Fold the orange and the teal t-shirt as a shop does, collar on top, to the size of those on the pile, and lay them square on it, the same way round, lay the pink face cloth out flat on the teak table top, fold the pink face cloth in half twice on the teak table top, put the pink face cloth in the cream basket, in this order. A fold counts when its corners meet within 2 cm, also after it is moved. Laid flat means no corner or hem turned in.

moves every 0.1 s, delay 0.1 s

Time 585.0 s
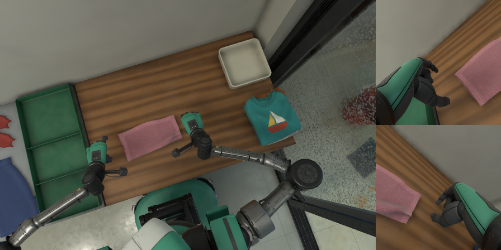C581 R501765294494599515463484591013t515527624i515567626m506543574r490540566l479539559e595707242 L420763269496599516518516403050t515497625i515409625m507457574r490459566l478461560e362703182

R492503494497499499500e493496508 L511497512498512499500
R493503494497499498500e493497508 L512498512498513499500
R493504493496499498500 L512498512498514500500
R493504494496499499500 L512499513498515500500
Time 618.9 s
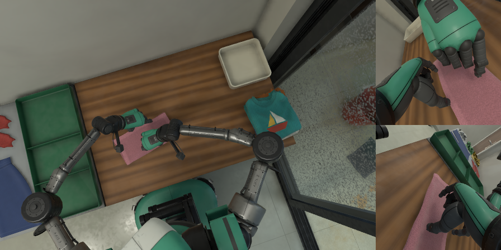C581 R465776275492598516409500458053t515501624i515593626m506543574r490541566l479539559e567704263 L451777295501600501409502458053t515500625i515406626m506456574r490460566l479461560e384716216

R493505496500496499500 L494506497500497500500
R492505496500496499500 L493507497500496500500e495498495
R492505496500496500500 L494507496500496500500
R493505497500497500500 L495505497500497500500
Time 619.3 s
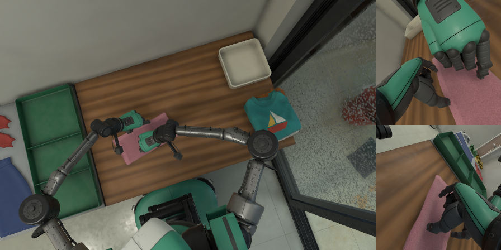C581 R462779274493599515411501453053t515501624i515593626m506543574r490541566l479539559e564705265 L448780293501600501411502454053t515500625i515406626m506456574r490460566l479461560e383716214

R496504497500498500500 L496505497500498500500
R498502498 L497502499500498500500
R499501499
L500499500
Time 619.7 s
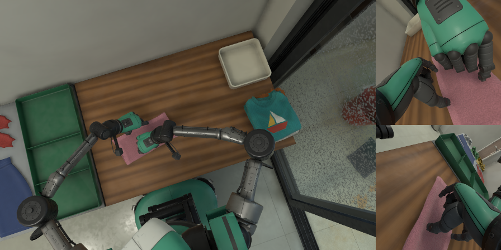C581 R460780273493599515413501451053t515501624i515593626m506543574r490541566l479539559e562706265 L447781293501600501413502451053t515500625i515406626m506456574r490460566l479461560e381716213

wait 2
R500501500 L500501500
R500503500 L500503500
R500506500 L500505500
R500508500 L500506500
